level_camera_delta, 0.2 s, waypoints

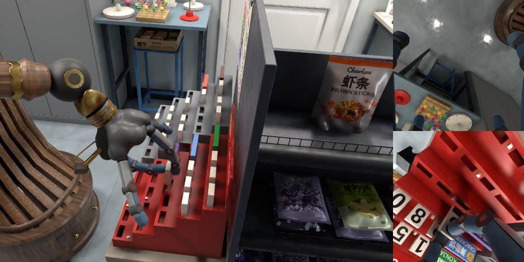R -63 522 500, 60 80 -6, 10 0 99, 195, tips 0 -142 158, -9 0 162, 0 140 160, -31 0 183. L -192 261 1461, 0 100 0, -29 0 -96, 195, tips 0 110 179, 110 0 179, 0 -110 179, -110 0 179. Camera 665, 2 62 78, 100 -4 0

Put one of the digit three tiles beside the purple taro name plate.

R501510501500500500500t500500500i499500499m500500500r502500499 L500500500500500500500
